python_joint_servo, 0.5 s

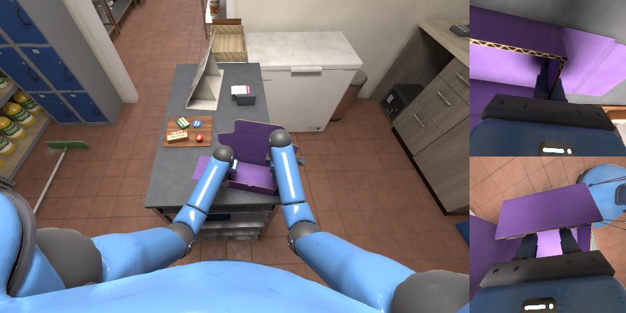R joints -14 18 87 -7 -108 -71, 528 -131 85, 0 -12 -99, -99 12 -1, 44. L joints -17 12 84 -3 -81 11, 550 82 24, 26 -3 -96, 11 99 0, 7. Torso joints 804. Base. Camera 95 7 837, 55 6 -83, 10 -99 0
right.servo_j([-0.241, 0.322, 1.522, -0.121, -1.877, -1.242])
right.gripper.move(0.044)
left.servo_j([-0.296, 0.216, 1.459, -0.047, -1.414, 0.193])
left.gripper.move(0.007)
torso.move(0.804)
base.move(0.000, 0.000, 0.000)

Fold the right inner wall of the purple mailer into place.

right.servo_j([-0.242, 0.323, 1.549, -0.122, -1.903, -1.245])
right.gripper.move(0.046)
left.servo_j([-0.292, 0.223, 1.419, -0.043, -1.389, 0.190])
left.gripper.move(0.001)
torso.move(0.803)
